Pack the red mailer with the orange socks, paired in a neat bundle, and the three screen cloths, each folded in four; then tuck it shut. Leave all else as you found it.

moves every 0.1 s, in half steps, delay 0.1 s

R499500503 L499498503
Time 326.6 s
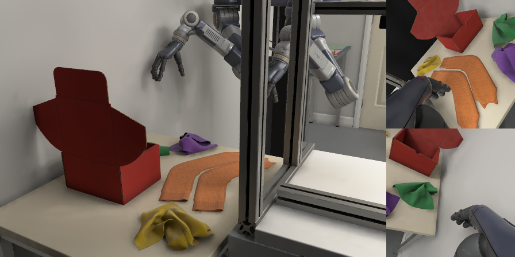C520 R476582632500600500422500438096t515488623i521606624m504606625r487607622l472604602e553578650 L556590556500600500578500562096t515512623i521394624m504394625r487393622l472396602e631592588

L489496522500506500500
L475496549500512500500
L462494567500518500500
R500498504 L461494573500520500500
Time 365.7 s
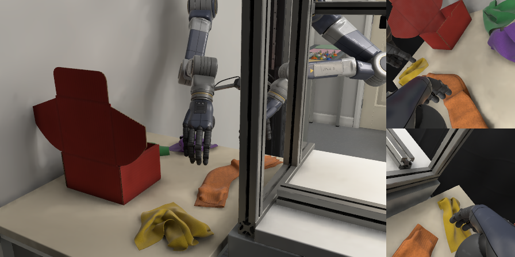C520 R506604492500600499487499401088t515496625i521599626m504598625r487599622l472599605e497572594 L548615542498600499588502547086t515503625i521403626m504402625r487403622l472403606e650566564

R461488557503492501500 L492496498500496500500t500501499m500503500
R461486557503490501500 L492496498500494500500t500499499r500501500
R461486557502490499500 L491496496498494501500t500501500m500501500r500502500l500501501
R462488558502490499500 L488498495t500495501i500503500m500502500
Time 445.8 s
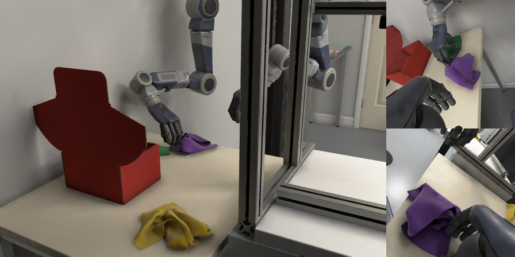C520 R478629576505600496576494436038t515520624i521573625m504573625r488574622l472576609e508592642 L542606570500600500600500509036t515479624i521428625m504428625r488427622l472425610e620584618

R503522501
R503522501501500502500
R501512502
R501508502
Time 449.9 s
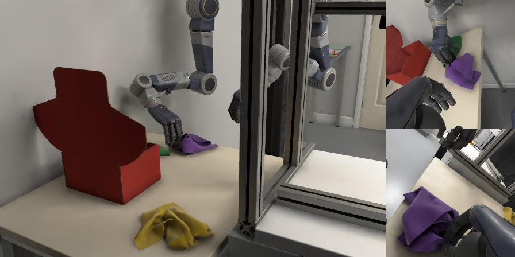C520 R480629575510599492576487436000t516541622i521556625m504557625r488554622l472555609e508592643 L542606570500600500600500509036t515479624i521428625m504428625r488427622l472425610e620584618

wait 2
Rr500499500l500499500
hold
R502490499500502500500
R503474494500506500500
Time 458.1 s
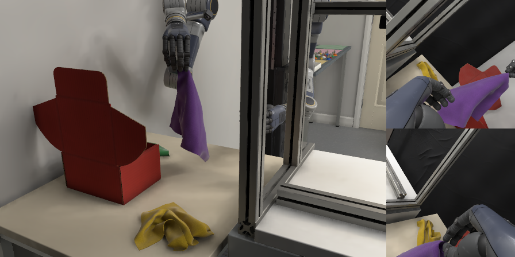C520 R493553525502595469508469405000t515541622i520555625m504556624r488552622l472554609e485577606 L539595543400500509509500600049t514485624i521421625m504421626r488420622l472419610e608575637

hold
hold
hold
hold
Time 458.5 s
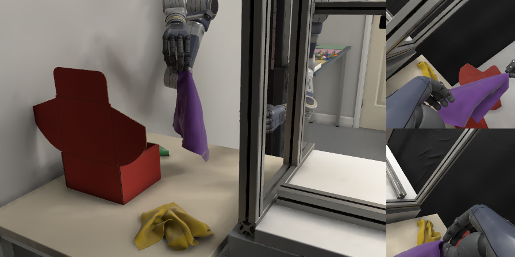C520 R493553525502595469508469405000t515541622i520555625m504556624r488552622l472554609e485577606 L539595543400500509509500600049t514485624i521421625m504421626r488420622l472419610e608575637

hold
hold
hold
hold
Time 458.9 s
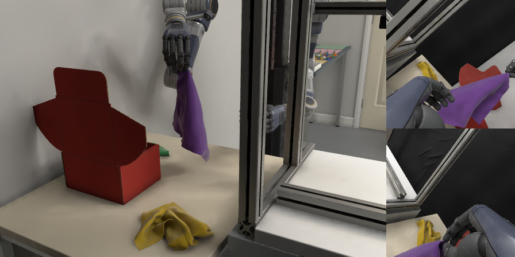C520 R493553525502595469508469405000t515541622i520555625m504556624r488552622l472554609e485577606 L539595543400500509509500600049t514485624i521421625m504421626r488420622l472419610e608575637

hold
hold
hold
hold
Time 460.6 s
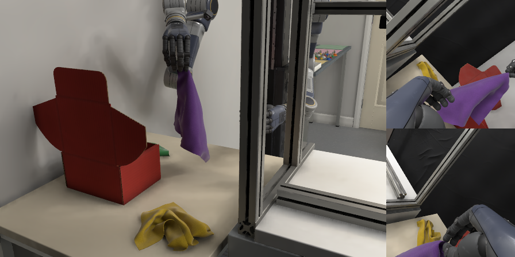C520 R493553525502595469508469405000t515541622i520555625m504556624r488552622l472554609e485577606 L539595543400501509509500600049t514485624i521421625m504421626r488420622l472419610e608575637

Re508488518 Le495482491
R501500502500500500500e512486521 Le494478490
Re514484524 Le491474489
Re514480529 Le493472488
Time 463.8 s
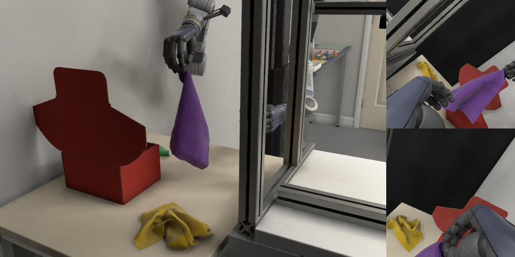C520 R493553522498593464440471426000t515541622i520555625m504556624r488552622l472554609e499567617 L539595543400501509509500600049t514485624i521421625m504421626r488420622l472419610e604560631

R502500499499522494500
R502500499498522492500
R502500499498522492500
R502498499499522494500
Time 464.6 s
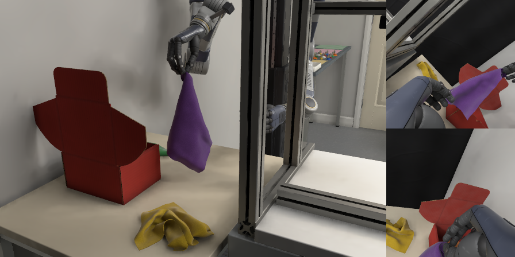C520 R494554520496593464415477452000t514541622i520555625m504556624r488552622l472554609e502564610 L539595543400500509509500600049t514485624i521421625m504421626r488420622l472419610e604560631

R500500500501522493500
R502500499499522494500
R502500499499522494500
R502498499499522494500
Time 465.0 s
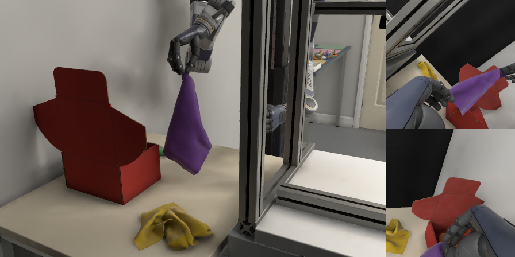C520 R494554520494593464408481467000t514541622i520555625m504556624r488552622l472554609e504562606 L539595543400500509509500600049t514485624i521421625m504421626r488420622l472419610e604560631

R502498499498522492500
R499498498499522494500
R500500500500514496500
hold
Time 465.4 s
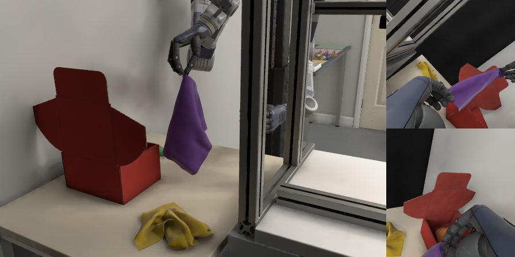C520 R494554519493593464403486482000t514541622i520555625m504556624r488552622l472554609e506559601 L539595543400500509509500600049t514485624i521421625m504421626r488420622l472419610e604560631

hold
hold
hold
hold
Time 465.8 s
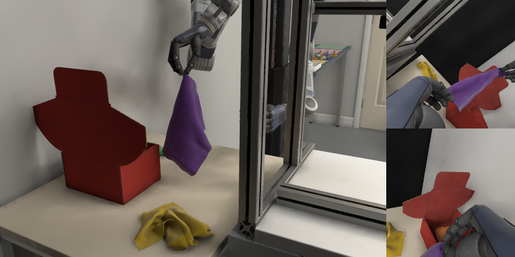C520 R494554519493593464402486483000t514541622i520555625m504556624r488552622l472554609e506559601 L539595543400500509509500600049t514485624i521421625m504421626r488420622l472419610e604560631

hold
hold
hold
hold
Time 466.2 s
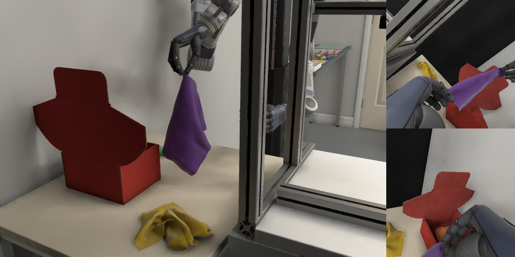C520 R494554519493593464402486483000t514541622i520555625m504556624r488552622l472554609e506559601 L539595543400500509509500600049t514485624i521421625m504421626r488420622l472419610e604560631

hold
hold
hold
hold
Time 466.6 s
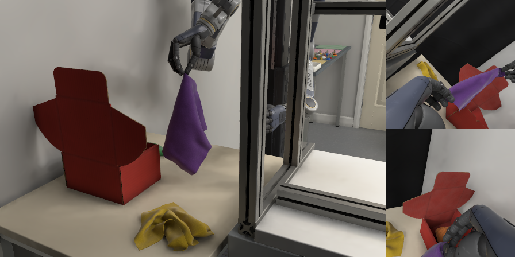C520 R494554519493593464402486483000t514541622i520555625m504556624r488552622l472554609e506559601 L539595543400500509509500600049t514485624i521421625m504421626r488420622l472419610e604560631

hold
hold
hold
hold
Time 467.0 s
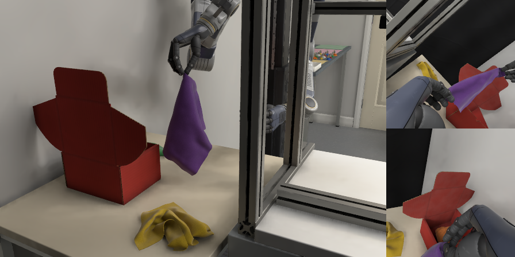C520 R494554519493593464402486483000t514541622i520555625m504556624r488552622l472554609e506559601 L539595543400500509509500600049t514485624i521421625m504421626r488420622l472419610e604560631

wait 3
L489496497501494493500
L478492489500488484500
L475490489500486479500
L475490489502486478500
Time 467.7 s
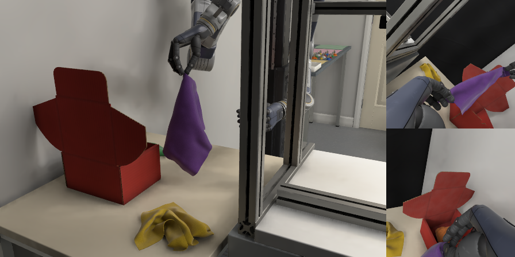C520 R494554519493593464402486483000t514541622i520555625m504556624r488552622l472554609e506559601 L536594541400508503503499600049t514485624i521421625m504421626r488420622l472419610e604559633

L474488487503486480500
L474488487501486481500
L475490489500486479500
L475490489500486479500
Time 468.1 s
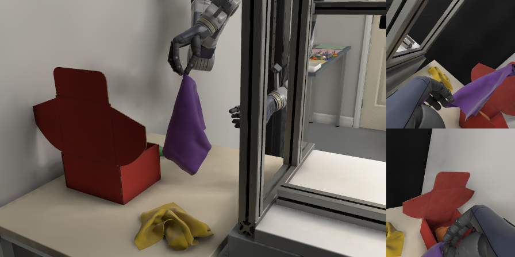C520 R494554519493593464402486483000t514541622i520555625m504556624r488552622l472554609e506559601 L530593538403523493493498600049t514485624i521421625m504421626r488420622l472419610e604556635

L478490489501488481500
L479492491500490484500e512506489
L484492493500492488500e494504497
L493494495499494494500e491502500
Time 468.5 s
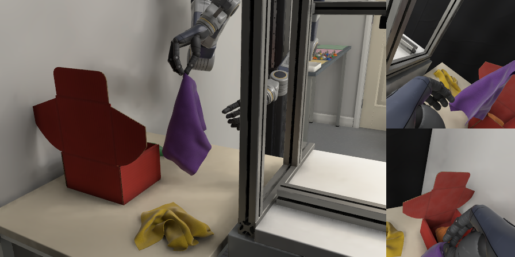C520 R494554519493593464402486483000t514541622i520555625m504556624r488552622l472554609e506559601 L525591535408536486484499599049t514485624i521421625m504421626r488420622l472419610e607557634

hold
hold
hold
hold
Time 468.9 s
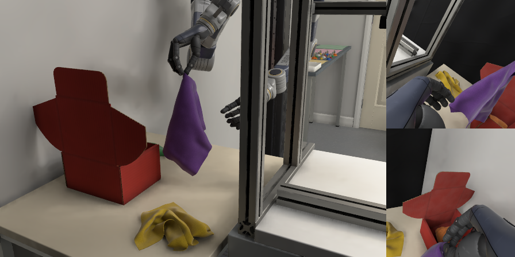C520 R494554519493593464402486483000t514541622i520555625m504556624r488552622l472554609e506559601 L525591534409537484482500598049t514485624i521421625m504421626r488420622l472419610e606557634

hold
hold
hold
L488506502499496503500t501499500i500501500m500501500r500501500l501501499e543516467
L474514503500490504500t501498500i500502500m500503500r500503500e577532429
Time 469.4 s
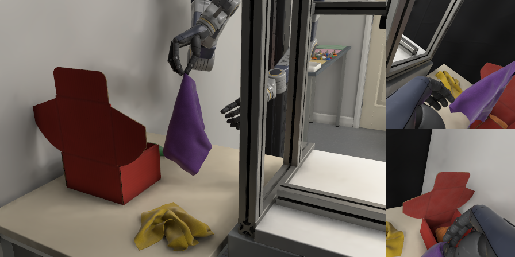C520 R494554519493593464402486483000t514541622i520555625m504556624r488552622l472554609e506559601 L525591534409537483482500598049t514485624i521421625m504421626r488420622l472419610e606557634

L468516504500488504500t501495500m500502500l500502500
L467512503497488506500t500498500i500503500m500503500l500502500
L465512504497488506500t500497500m500501500r500502500l500502500
L464512502498488505500t500499500i500503500m500502500r500502500l500502500
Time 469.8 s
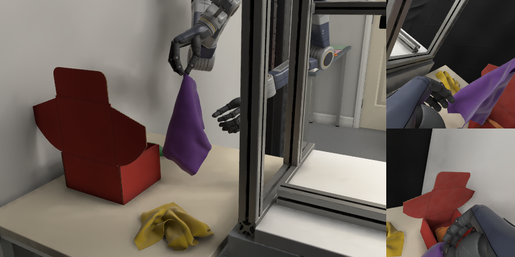C520 R494554519493593464402486483000t514541622i520555625m504556624r488552622l472554609e506559601 L518594534409533475474500596043t515482624i521424625m504424625r488423622l473421609e617563621

L468514495499492503500t500497500
L472512491t500499500i500502500m500502500r500502500l500502500
L473512488t500498500i500502500
L473512485m500502500r500502500l500502500
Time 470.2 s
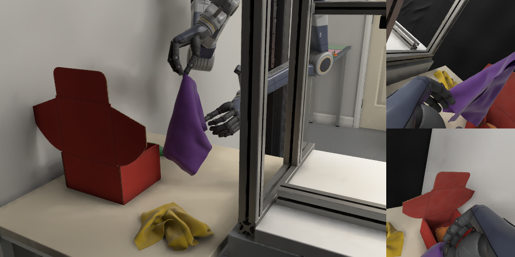C520 R494554519493593464402486483000t514541622i520555625m504556624r488552622l472554609e506559601 L510597532409531471469500595039t515480624i521426625m504426625r488425622l472423609e614567613

L472510486t500497500i500502500
L474508487t500499500i500501500
L483506491
hold
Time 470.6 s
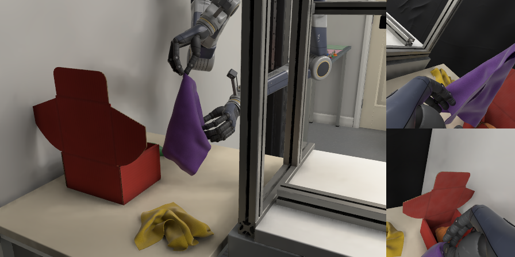C520 R494554519493593464402486483000t514541622i520555625m504556624r488552622l472554609e506559601 L505599529409531471469500595035t516478624i521428625m504427625r488427622l472425609e610570605

hold
hold
hold
hold
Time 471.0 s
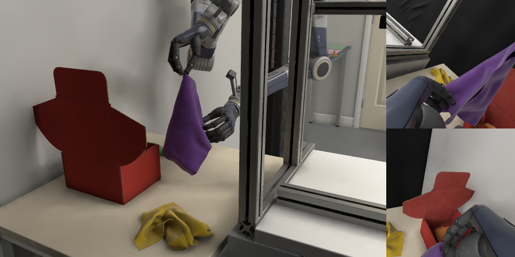C520 R494554519493593464402486483000t514541622i520555625m504556624r488552622l472554609e506559601 L504599529409531471469500595035t515478624i521428625m504427625r488427622l472425609e609570604

hold
Li500501500r500503500l500503500
Lt500496500i500503500m500502500
Lt500501500i500501500m500501500l500503500
Lt500496500i500502500m500502500
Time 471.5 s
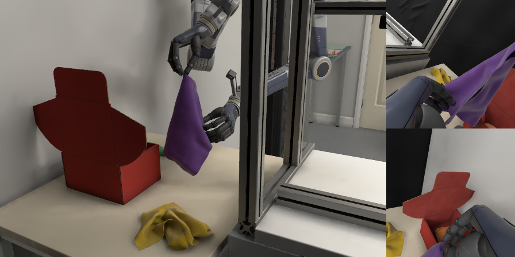C520 R494554519493593464402486483000t514541622i520555625m504556624r488552622l472554609e506559601 L504600528409531471469500595034t516478624i521429625m504428625r488429622l472427609e609570604

Lt499500500m500502500
Lt500498500i500502500m500501500
Li500502500m500502500r500502500l500502500
Lt500498500m500501500r500503500l500503500
Lt500494499i500503499m500502499
Lt500501500i500501500m500501500
Lt500497500i500502500m500502500
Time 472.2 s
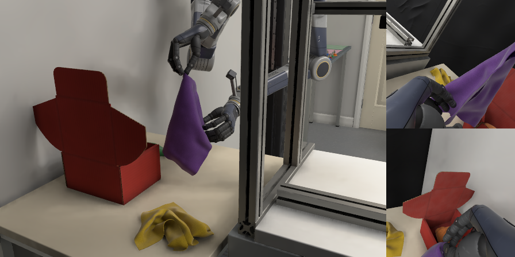C520 R494554519493593464402486483000t514541622i520555625m504556624r488552622l472554609e506559601 L504600529409531471469500595026t515473624i521433625m504431625r488432622l472431609e609570604

Lt500501501i500500501
Lt500498500i500501500
Lt500501500i500499500m500501500
Lt500499500i500502500m501500500r500503500l500503500
Lt500495499i500503499m500501500
Lt500499500i500501500
Lt500496499i500502499m500502499
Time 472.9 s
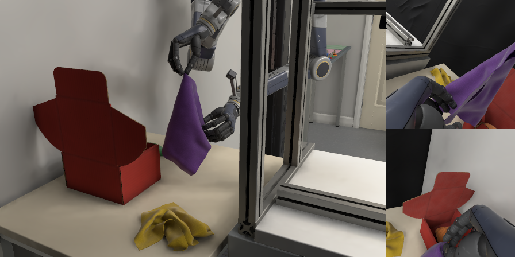C520 R494554519493593464402486483000t514541622i520555625m504556624r488552622l472554609e506559601 L504600529409531471469500595021t515471624i521436625m504433625r488435622l472433609e609570604

Lt500501500i500500501m500501500
Lt500499500i500501500
Lt500496499i500502499m500501500
Lt500501501i500499500m500501500
Lt499500500i500501500r500503500l500503500
Lt500502501i500499501r500501500l500502500
Lt500499500r500503500l500503500
Lt500495499i500502499m500501500
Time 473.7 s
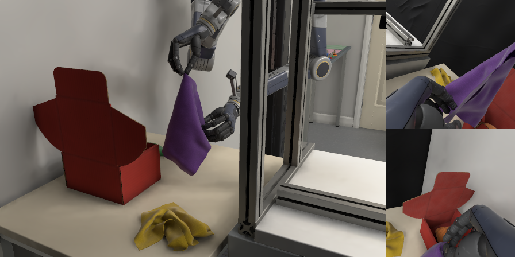C520 R494554519493593464402486483000t514541622i520555625m504556624r488552622l472554609e506559601 L504600529409531471469500595017t515469624i521438625m504436625r488437622l472436609e609570604

Lt500498500i500502500m500504500
Lt500498500i500502500m500501500
Lt500501501i500500501m500501501
Lt500499500i500501500m500501500
Lt500500501i500502500r500501500l500502500
Lt500496500i500506500m500506500r500505500l500505500
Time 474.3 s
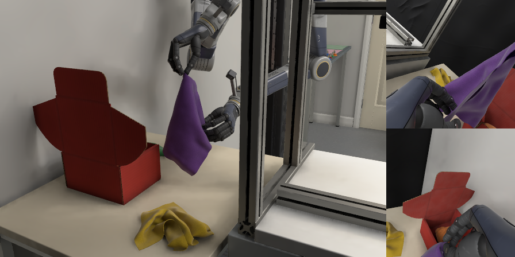C520 R494554519493593464402486483000t514541622i520555625m504556624r488552622l472554609e506559601 L504600529409531471469500595013t515466624i521439626m504438626r488439621l472438609e609570604

Lt500496500m500505500l501505500
Lt500494500i500506500m500505500r500505500l501505500
Li500506500m500506500r500505500l500505500
Lt500495500i500506499r500505500l500505500
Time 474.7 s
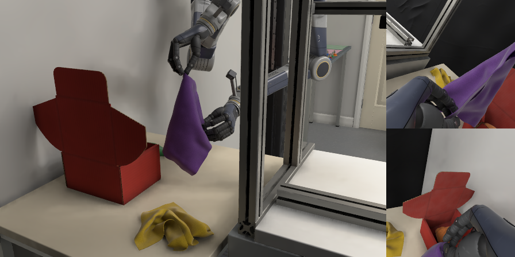C520 R494554519493593464402486483000t514541622i520555625m504556624r488552622l472554609e506559601 L504600529409531471469500595003t515462624i521445626m504444625r488444622l473443609e609570604

Lt500494500i500507499m500506500r500505500l500505500
Lt500492499m500506499r500505500l500505500
Lt500495499i500504499m500502499r500504500
Lt500489496i499507498m500504498
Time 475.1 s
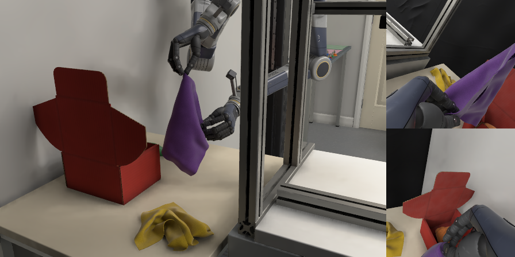C520 R494554519493593464402486483000t514541622i520555625m504556624r488552622l472554609e506559601 L504600529409531471469500595000t515462626i522448626m504448627r488450622l472449609e609570604

Lt501485495i499509497m500504498
hold
hold
hold
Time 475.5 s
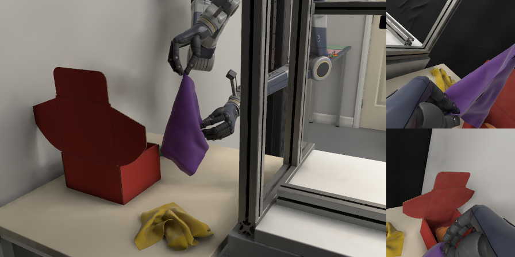C520 R494554519493593464402486483000t514541622i520555625m504556624r488552622l472554609e506559601 L504600529409531471469500595000t515461626i522449626m503450626r488453622l472451609e609570604

hold
hold
hold
hold
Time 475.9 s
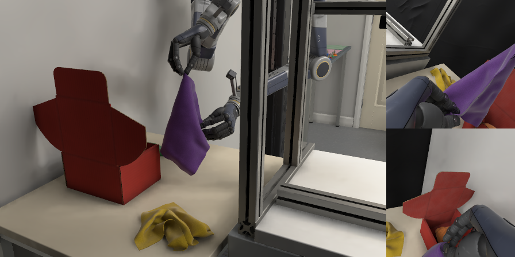C520 R494554519493593464402486483000t514541622i520555625m504556624r488552622l472554609e506559601 L504600529409531471469500595000t515461626i522449626m503450625r488453622l472451609e609570604

hold
hold
hold
hold
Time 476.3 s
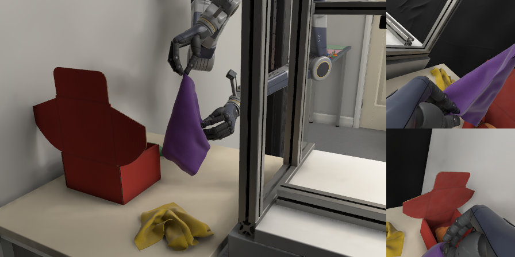C520 R494554519493593464402486483000t514541622i520555625m504556624r488552622l472554609e506559601 L504600529409531471469500595000t515461626i522449626m503450625r488453622l472451609e609570604

hold
hold
hold
hold
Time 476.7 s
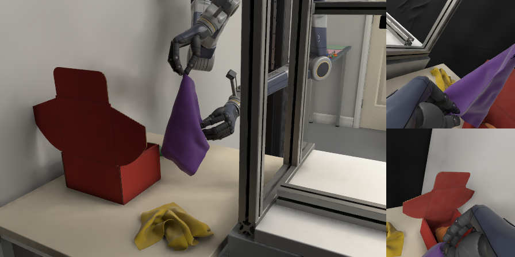C520 R494554519493593464402486483000t514541622i520555625m504556624r488552622l472554609e506559601 L504600529409531471469500595000t515461626i522449626m503450625r488453622l472451609e609570604

hold
hold
R498498505501496502500 L503494501500506500500
R495498507501492502500 L505490497500512500500
R492498511501490502500 L509490495500516500500
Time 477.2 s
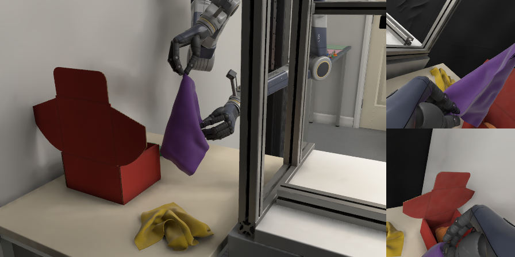C520 R494554519493593464403486482000t514541622i520555625m504556624r488552622l472554609e506559601 L504599528409531472471500596000t515461626i522449626m503451625r488453622l472451609e610570605

R492496511504488503500 L511490496500518500500
R492496511504486503500 L511488496498518501500
R490496510502488503500 L510490494500520500500
R490496510502488503500 L510490494500520500500
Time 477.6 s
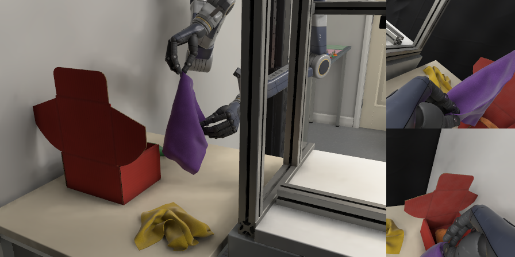C520 R492553521495594466405485473000t514541622i520555625m504556624r488552622l472554609e504561604 L506597528406531484483500599000t515461626i522449626m503451625r488453622l472451609e611569608

R492496511503488501500 L511492496500516500500e521500477
R494498510503490501500 L509490495500516500500e530502464
R493498508501490502500 L507490496500516500500e529502461
R493498508502490503500 L508490493500516500500e520502470
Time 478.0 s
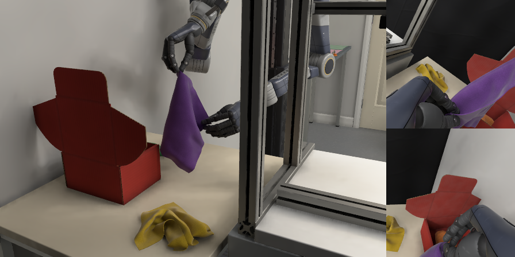C520 R490553523496594467408484465000t514541622i520555625m504556624r488552622l472554609e503562606 L508595527405531497497500600000t515461626i522449626m503451625r488453622l472451609e614569605

R492498511502488503500 L508488493500518500500
R491498512504486503500 L509484492498522501500
R488500516504484503500 L509484492498524501500
R488500516504482503500 L509482492499526498500
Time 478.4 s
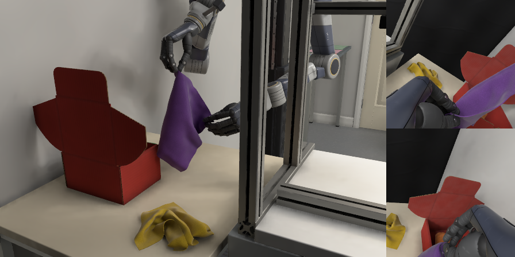C520 R488553524497595469412483456000t514541622i520555625m504556624r488552622l472554609e501563608 L510593525406531511511500599000t515461626i522449626m503451625r488453622l472451609e616569601

R490502515504480503500 L512482493497524495500
R487502514505480504500 L512482493491518489500
R488502516505480504500 L509480495487512482500
R491506517505480504500 L509480495485510478500
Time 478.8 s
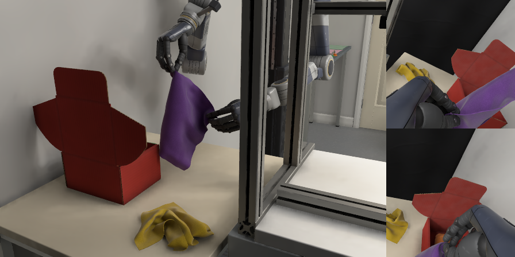C520 R485553527499596471420482443000t515541622i520555625m504556624r488552622l472554609e500565612 L512589524410536526528502596000t515461626i522448626m503451625r488453622l472451609e612570600

R490506515504480503500 L509480495485510478500
R490508515504480503500 L509480495485510478500
R490510515505480504500 L507478496485510478500
R493510516505480504500 L507480496485510478500
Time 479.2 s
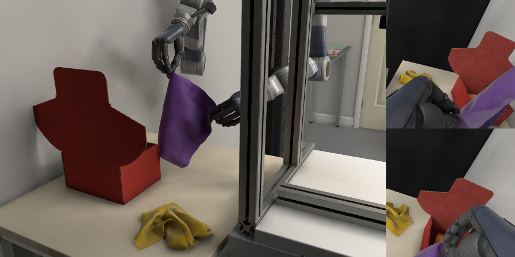C520 R483555530501597475430483431000t515541622i520556625m504556624r488552622l472554609e499566616 L515586523419552527536507593000t515461626i522448626m503451625r488453622l472451609e608571598

R494510515505480504500 L504482495484510479500
R494512515505480504500 L505482497484510479500
R494516515505480504500 L503482498485510478500
R494516515504480503500 L503482498485510478500
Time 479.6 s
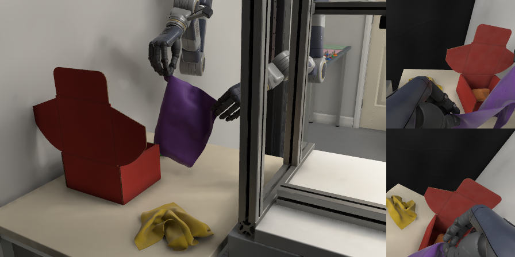C520 R482558533501598479442483420000t515541622i520556625m504556624r488552622l472554609e498568620 L516583521431568526544511589000t515461626i522448626m503451626r488453622l472451609e604572595

R493514513504480503500 L503482498485510478500
R495516512505482504500 L502484499485510478500
R498518513505482504500 L500486500486510480500
R500518512504482503500 L500486500486508480500
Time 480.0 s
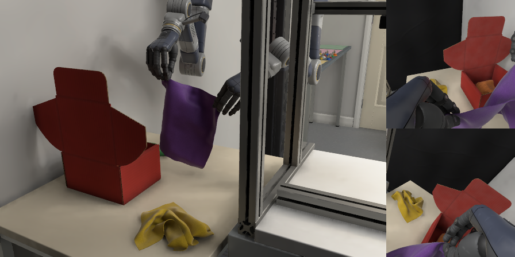C520 R480562536501598482455485412000t515541622i520556625m504556624r488552622l472554609e498569624 L517580520445581522552512584000t515461626i522448626m503450626r488453622l472451609e598572592

R498518513504482503500 L500486500486508480500
R498518513504482503500 L500488500487510482500
R499516510504482503500 L500488500487510482500
R500516509504484503500 L500488500487508482500
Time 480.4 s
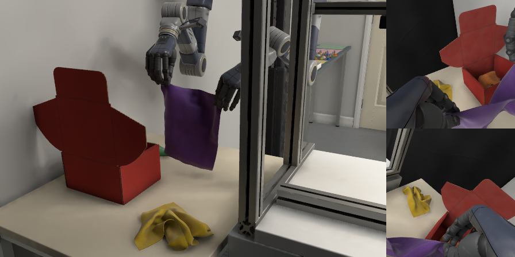C520 R480566538502599486468487406000t515541622i520556625m504556624r488552622l472554609e499570627 L518578520459590517559512580000t515461626i522448626m503450626r488453622l472451609e593572588

R500518509505486504500 L498488501488506484500
R500518509504486503500 L498490501489506485500
R502514508502486503500 L498492501489508485500
R502514508502486503500 L498492501490508487500
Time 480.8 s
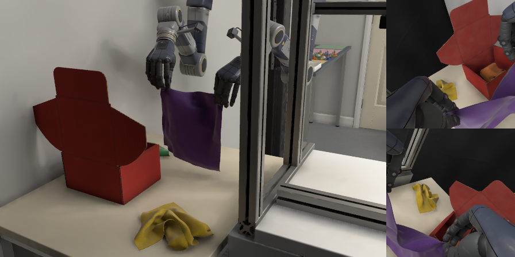C520 R479570540501599489479489403000t515541622i520556625m504556624r488552622l472554609e499570629 L518576519472595511565511575000t515461626i522448626m503450626r488453622l472451609e589571585

R502514508504488503500 L499492503491506489500
R499512507503490501500 L501492502491504489500
R501510506501492502500 L501494502492504491500
R500506504501494502500
